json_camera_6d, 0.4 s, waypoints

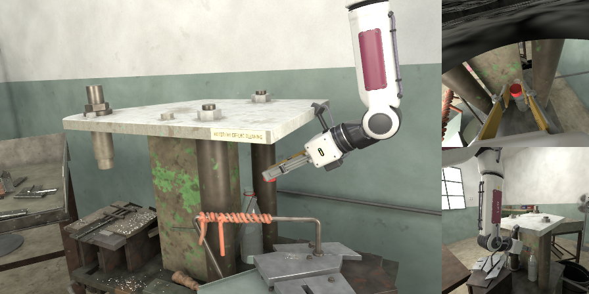R 130 61 868, -72 42 55, 49 -25 83, 30. Camera 547, -7 -97 -25
{"arm": {"position": [0.130, 0.061, 0.868], "rotation": [-0.488, -0.873, 0.027, 0.493, -0.250, 0.834], "gripper": 0.030}}

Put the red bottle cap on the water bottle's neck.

{"arm": {"position": [0.113, 0.067, 0.883], "rotation": [-0.412, -0.908, -0.077, 0.383, -0.249, 0.889], "gripper": 0.020}}
